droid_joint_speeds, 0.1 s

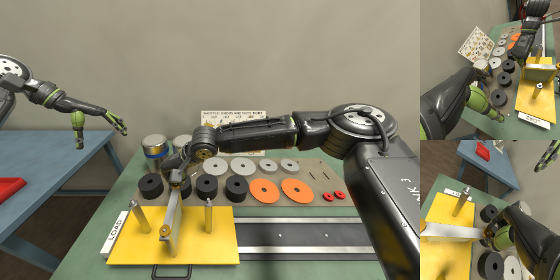R joints 107 13 -104 101 89 -42 26, 420 121 225, 0 2 -100, 40 92 2, 9, tips 9 30 124, 16 64 125, 7 45 63, -10 43 56, -22 41 51. L joints 85 59 -46 76 108 -101 -20, 475 336 373, -19 -15 -97, -64 77 0, 96, tips 15 12 123, 21 -106 124, 4 -106 125, -13 -107 122, -28 -104 102. Torso joints 397. Base. Head 0 34. Camera 111 3 618, 82 0 -57, 0 -100 0

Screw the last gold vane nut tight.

[0.00, -0.01, 0.00, 0.00, -0.03, -0.01, 0.08, 1.00, 0.018, 0.008, 0.000, 0.000, 0.000, 0.000, 0.000, 0.000, 0.000, 0.000, 0.000, 0.000, 0.000, 0.000, 0.000, 0.00, 0.00, 0.00, 0.00, 0.00, 0.00, 0.00, 0.00, 0.000, 0.000, 0.000, 0.000, 0.000, 0.000, 0.000, 0.000, 0.000, 0.000, 0.000, 0.000, 0.000, 0.000, 0.000, 0.000, 0.000, 0.000, 0.00, 0.00, 0.00]
